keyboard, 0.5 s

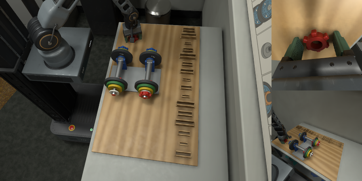R -90 980 856, 0 100 0, -98 0 -22, 74. Base. Camera 1006, -7 89 46, 100 7 0

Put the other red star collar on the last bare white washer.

> s1 x27
